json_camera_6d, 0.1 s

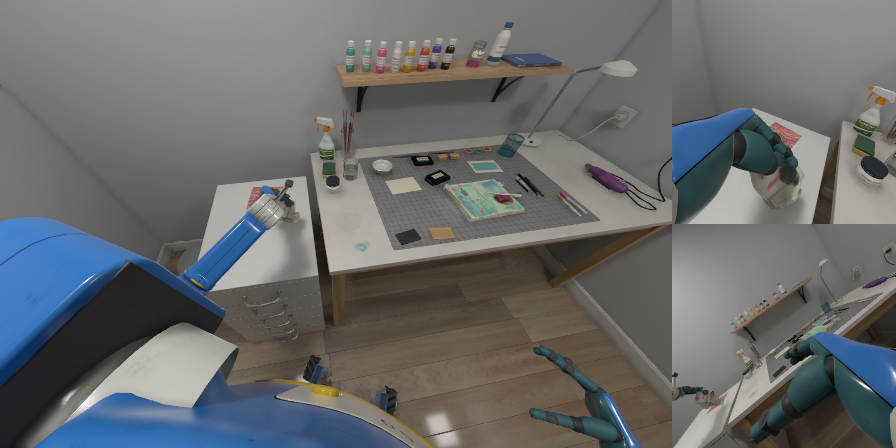R 400 307 436, -82 -31 48, 54 -70 47, 96, tips 15 -12 123, 21 106 124, 4 106 125. L -176 -95 777, 42 -4 91, 83 43 -37, 0, tips 10 -57 118, 20 -38 121, 4 -69 124. Base. Head 20 50. Camera 1469, 0 -64 -77
{"right": {"position": [0.400, 0.307, 0.436], "rotation": [-0.188, -0.642, -0.743, 0.536, -0.701, 0.470], "gripper": 0.096, "thumb": [0.015, -0.012, 0.123], "index": [0.021, 0.106, 0.124], "middle": [0.004, 0.106, 0.125]}, "left": {"position": [-0.176, -0.095, 0.777], "rotation": [0.373, -0.904, -0.210, 0.826, 0.427, -0.368], "gripper": 0.000, "thumb": [0.010, -0.057, 0.118], "index": [0.020, -0.038, 0.121], "middle": [0.004, -0.069, 0.124]}, "base": [0.000, 0.000, 0.000], "head": [0.348, 0.874]}

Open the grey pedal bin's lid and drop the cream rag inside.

{"right": {"position": [0.400, 0.307, 0.436], "rotation": [-0.188, -0.642, -0.744, 0.536, -0.701, 0.469], "gripper": 0.096, "thumb": [0.015, -0.012, 0.123], "index": [0.021, 0.106, 0.124], "middle": [0.004, 0.106, 0.125]}, "left": {"position": [-0.221, -0.081, 0.767], "rotation": [0.326, -0.931, -0.165, 0.880, 0.362, -0.306], "gripper": 0.000, "thumb": [0.018, -0.072, 0.110], "index": [0.018, -0.027, 0.114], "middle": [0.004, -0.063, 0.122]}, "base": [0.000, 0.000, 0.000], "head": [0.348, 0.874]}
